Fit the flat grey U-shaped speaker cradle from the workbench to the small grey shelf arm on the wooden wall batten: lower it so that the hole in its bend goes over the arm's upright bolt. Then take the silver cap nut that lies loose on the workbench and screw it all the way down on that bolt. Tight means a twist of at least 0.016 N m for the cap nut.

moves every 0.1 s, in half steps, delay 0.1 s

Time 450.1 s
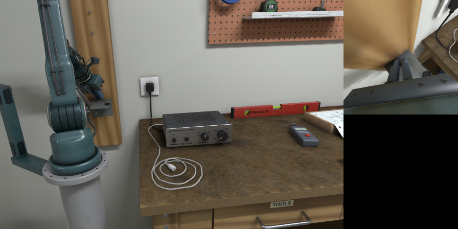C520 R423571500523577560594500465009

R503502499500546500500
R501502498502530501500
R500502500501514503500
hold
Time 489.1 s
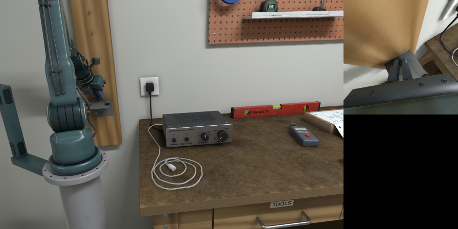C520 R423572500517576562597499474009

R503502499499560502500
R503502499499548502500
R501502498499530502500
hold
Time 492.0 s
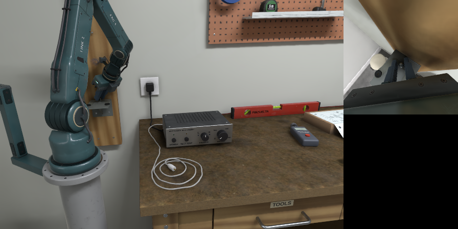C520 R421572500447576537558500582019

hold
R500498500500500500489
R500498500500502500500
R500498500500514500500
R500500500500528500500
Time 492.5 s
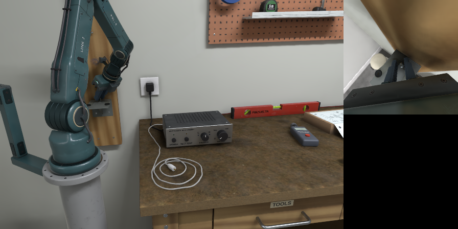C520 R421572499447576537558500582018

R501500503500548500500
R503500503498562499500
R503500503498566499497
R503500503500562500500
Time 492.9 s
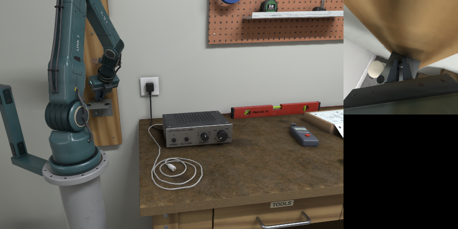C520 R422572500461577551580500560010

R503500503500558500500
R504502501499552502500
R502502501499548502500
R504502501497548501500
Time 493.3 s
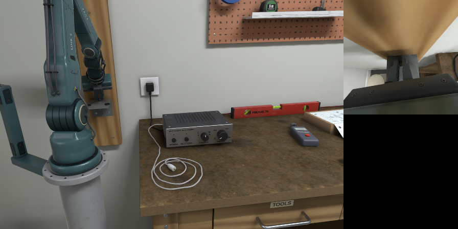C520 R422572500485576563597500523010

R502502501497550501500
R504502501499550502500
R502502501500552500500
R504502501499556502500
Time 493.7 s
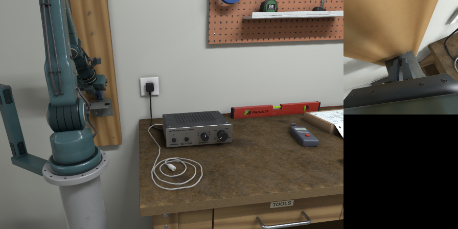C520 R423572500508577564599500489010

R504502499499562502500
R504502499501564503500
R503502499502554501500
R502502501500538500500
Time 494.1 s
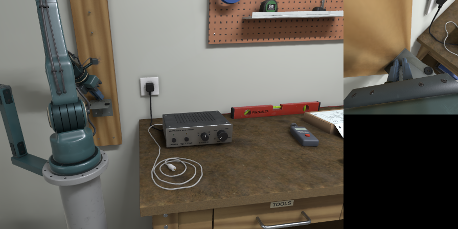C520 R424572500533577555586500449010

R500502500499520502500
hold
hold
R499502502500500500509
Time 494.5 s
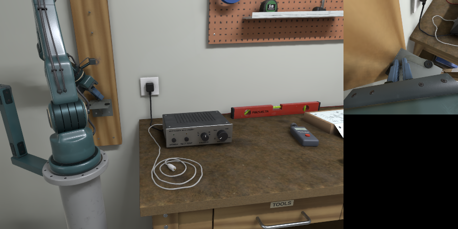C520 R424571500542577548575500434010

R499502502500496500500
R499502502500486500500
R497502501499474502500
R497502503499456502500
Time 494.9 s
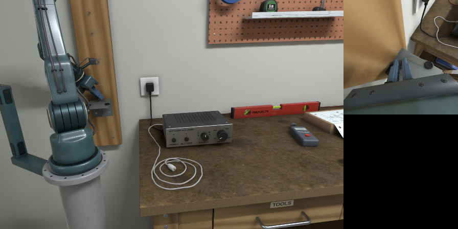C520 R424572500540577551579500439018

R497500501500442500500
R497500501502436501500
R497500501500440500500
R497498501500446500500
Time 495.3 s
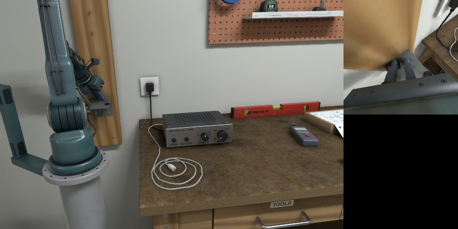C520 R423572500517577562597500474019

R496498499500448500500
R496500499500450500500
R498500499500450500500
R496500499500450500500
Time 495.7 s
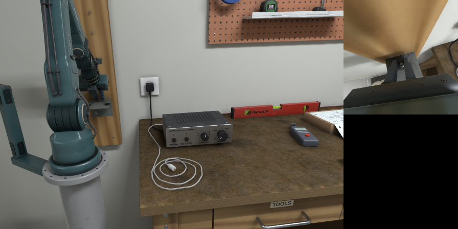C520 R422572500494577564600500509019

R496500499500448500500
R496500501500444500500
R496500501500440500500
R495500496500434500500
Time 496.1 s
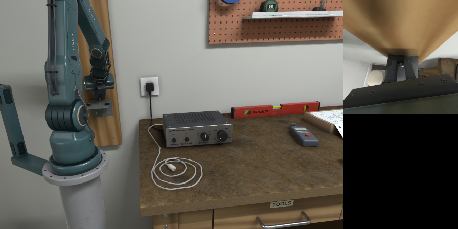C520 R422572500471577557589500545019

R495500496500432500500
R497500497502442501500
R499500497500458500500
R501500498500478500500
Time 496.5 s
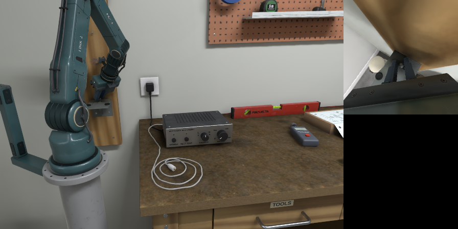C520 R421572499450577540562500578019

R500500500
hold
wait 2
R500500500500500500489
R500500500500504500500
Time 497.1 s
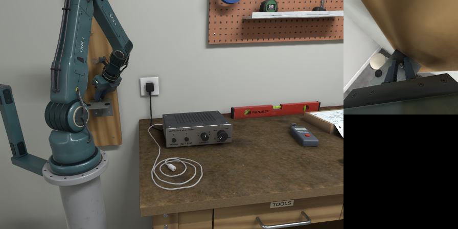C520 R421572499448577537557500582019

R500500500500514500500
R500500500500528500500
R501500503500546500500
R503500503499562502500
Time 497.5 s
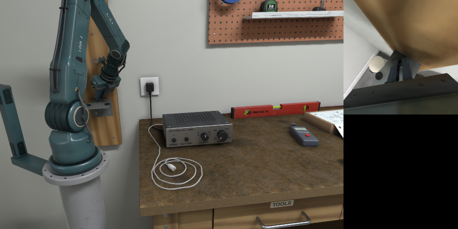C520 R421572500453577544568500574010

R504500501499568502500
R504500501498564499500
R504500501498558499500
R504500501497552501500
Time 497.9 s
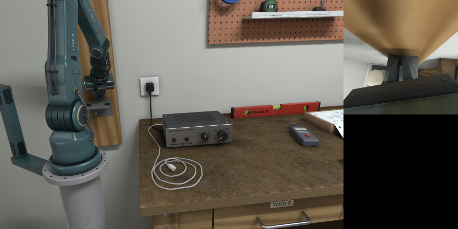C520 R422572500477577560593499536009

R504502499499548502500
R504502499499548502500
R503502499500548500500
R503502499498550499500
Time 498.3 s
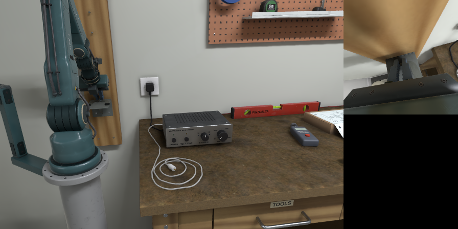C520 R423572500499576564600500502009

R504502499497552501500
R503502499499558502500
R504502499499562502500
R503502499499564502500
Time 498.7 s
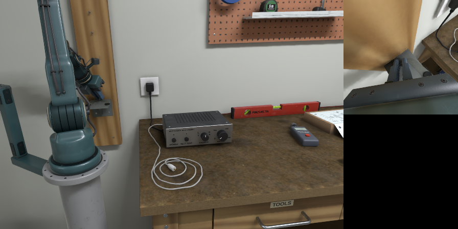C520 R423572500523576560593499464009

R503502499499554502500
R501502498500538500500
R501502498502520501500
hold
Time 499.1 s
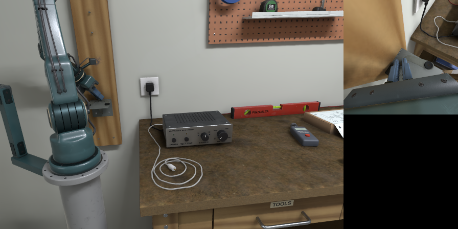C520 R424572500542576549576499435009

R500502500499500502500
hold
hold
R500502500500498500510
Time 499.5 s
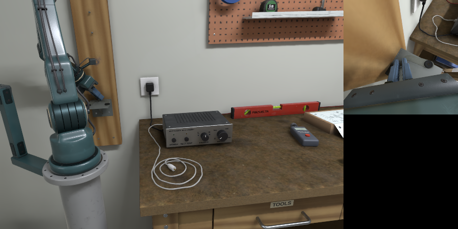C520 R424572500542577548575500434009

R500502500500496500500
R498502499500488500500
R497502501499474502500
R497502501498454499500
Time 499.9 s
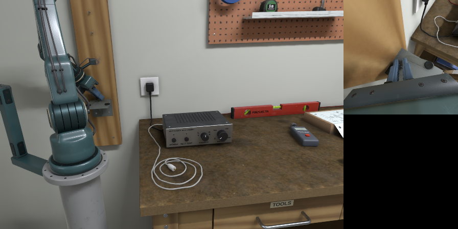C520 R424572500539576551579500439019

R499498502500442500500
R497498501500438500500
R496500501500440500500
R496500501500444500500
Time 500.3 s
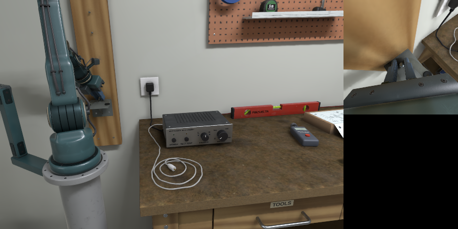C520 R423572500517577562597500474019

R497500501500448500500
R497498501500452500500
R496500501500452500500
R496500499500450500500
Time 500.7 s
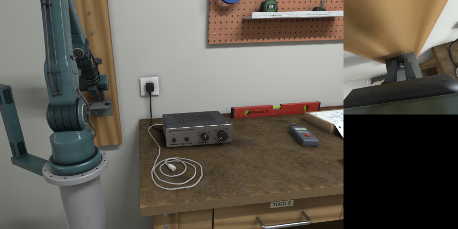C520 R423572500494577564600500510019

R496500499500448500500
R496498499500446500500
R496500499500440500500
R494500498500434500500
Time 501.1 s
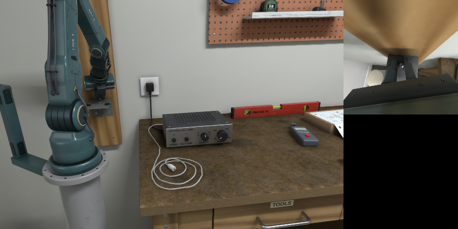C520 R422572500471577557589500545019

R497500497501432503500
R497500497501442503500
R499500497500458500500
R499500497501478498500
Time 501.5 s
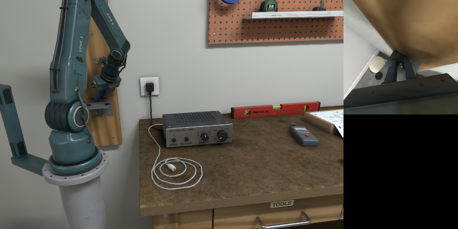C520 R421572500449576540562500578019

R500500500500492500500
hold
hold
hold
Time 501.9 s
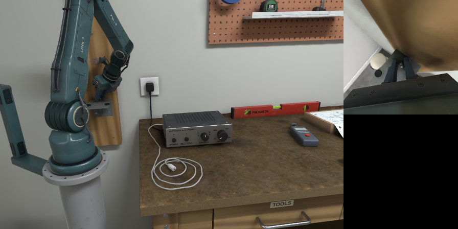C520 R421572499447576537557500582019

R500500500500502500489
R498500499500504500500
R500500500500514500500
R500500500500528500500
R501500503500546500500
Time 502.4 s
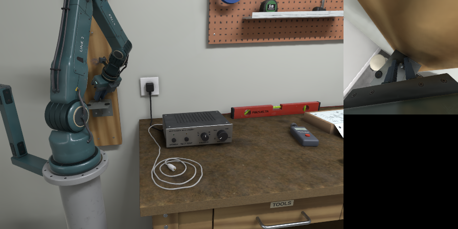C520 R421572499449576540562500578013

R503500503500562500500
R503500503500566500500
R503500503500564500497
R502500501498556499500
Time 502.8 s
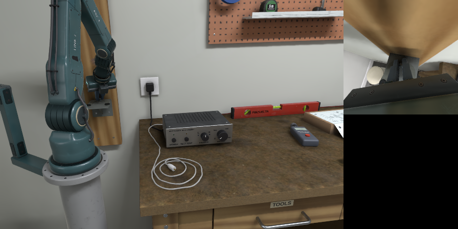C520 R422572500471576558589500546010

R502502501497552501500
R502502501499550502500
R502502501499548502500
R502502501497548501500
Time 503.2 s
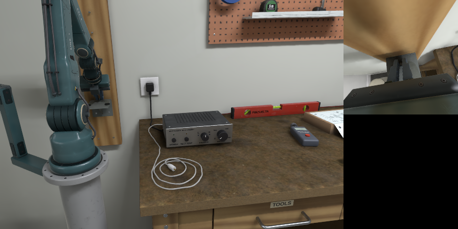C520 R423572500494576564599499510010

R502502501497550501500
R504502499499552502500
R504502499499556502500
R503502499500562500500
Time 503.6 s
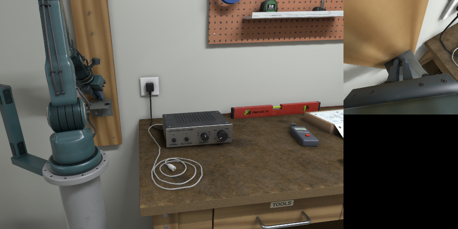C520 R423572500516577562597500475010

R503502499500564500500
R503502499501554503500
R503502499501538503500
R500502500499520502500
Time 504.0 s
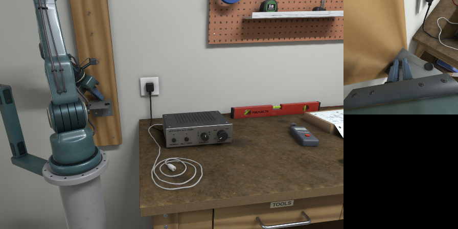C520 R424572500540576551579500438010

R500502500
hold
hold
R500502500500500500509
R500502500500496500500
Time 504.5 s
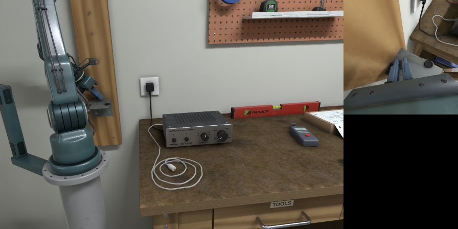C520 R424572500542577548575500434010

R500502500500486500500
R497502501500474500500
R497500501500456500500
R497500501500442500500
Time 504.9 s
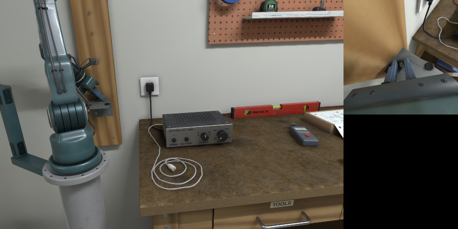C520 R423572500536577553583500444019

R497498501499438502500
R497500501499440502500
R497498501500444500500
R496500501500448500500
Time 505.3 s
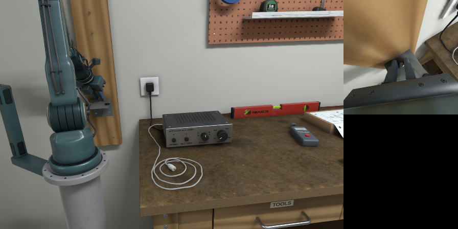C520 R423572500511577563599500483019

R496500501500450500500
R496500501500450500500
R496500499500450500500
R496500499500448500500
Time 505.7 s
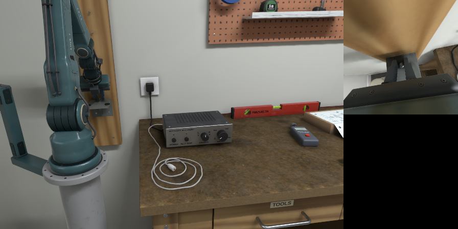C520 R422572500489577563598500518019

R496498499502444501500
R496498499502440501500
R497500497500434500500
R497500497500432500500
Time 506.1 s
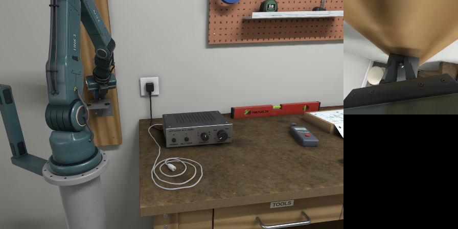C520 R422572500465577554584500555019

R497500497500442500500
R497502497500458500500
R498502499500478500500
hold
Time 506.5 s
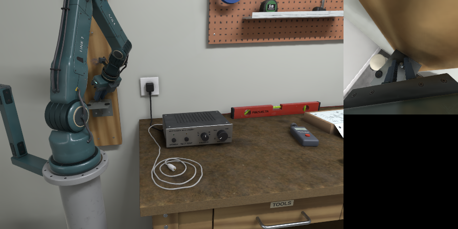C520 R421572499448577538559500581019

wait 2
R500500500500500500489
R500498500500504500500
R500498500500514500500
R499500502500528500500
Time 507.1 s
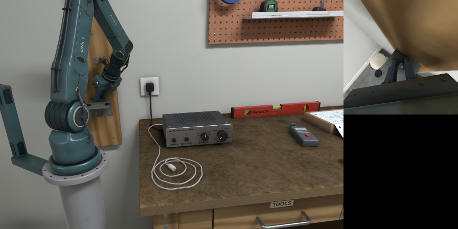C520 R421572499448577537558500581019

R501500503500546500500
R503500503500562500500
R503500503500566500500
R503500503500562500500
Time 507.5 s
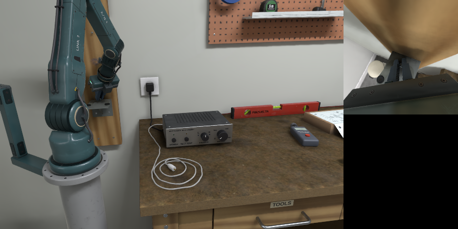C520 R422572500461577551580500560010

R502502501500556500500
R504502501497554501500
R502502501497550501500
R502502501499548502500
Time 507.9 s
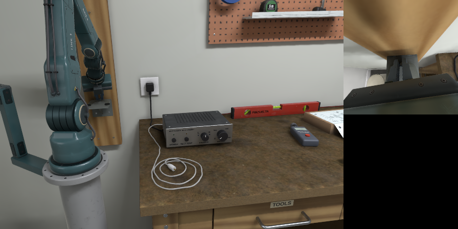C520 R422572500486577563597499523009

R502502501499548502500
R502502501499550502500
R504502499499552502500
R504502499499556502500
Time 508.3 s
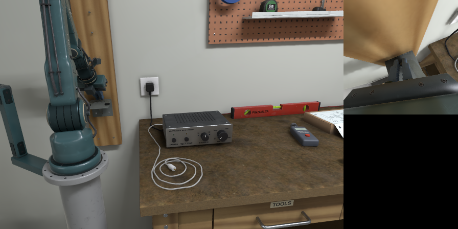C520 R423572500508577564599499489009

R504502499499562502500
R503502499500564500500
R503502499500554500500
R503502499499540502500
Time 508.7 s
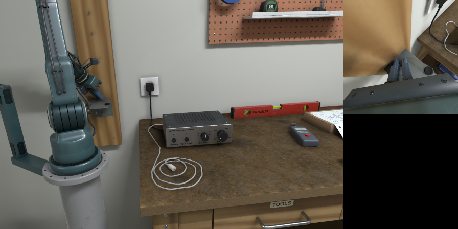C520 R424572500533576555586500449009

R500502500499520502500
R500502500
hold
hold
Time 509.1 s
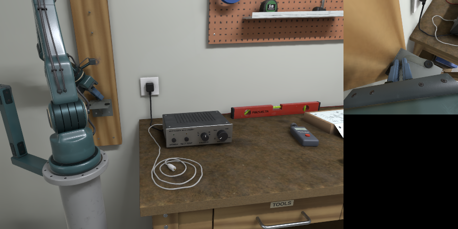C520 R424572500543576548575500434009

R500502500500500500510
R500502500500496500500
R497502501500486500500
R497502501499474502500
R499500502499456502500
